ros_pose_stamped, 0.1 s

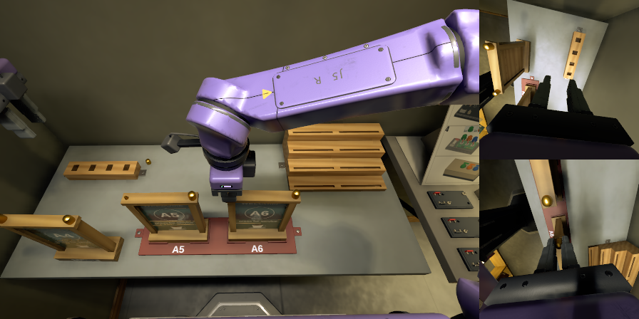R 342 16 241, 0 0 -100, 100 -1 0, 15. L 471 428 302, 0 0 -100, 100 -1 0, 34. Head -1 54. Camera 123 -1 656, 58 -1 -81, -2 -100 0
right_pose: {position: {x: 0.3417, y: 0.0160, z: 0.2409}, orientation: {x: -0.710, y: -0.704, z: -0.001, w: 0.001}}
right_gripper: {position: 0.0147}
left_pose: {position: {x: 0.4714, y: 0.4284, z: 0.3016}, orientation: {x: -0.709, y: -0.705, z: -0.003, w: 0.001}}
left_gripper: {position: 0.0338}
head: {pan: -0.016, tilt: 0.951}

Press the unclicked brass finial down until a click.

right_pose: {position: {x: 0.3418, y: 0.0161, z: 0.2447}, orientation: {x: -0.710, y: -0.704, z: -0.001, w: 0.001}}
right_gripper: {position: 0.0000}
left_pose: {position: {x: 0.4713, y: 0.4284, z: 0.3016}, orientation: {x: -0.709, y: -0.705, z: -0.003, w: 0.001}}
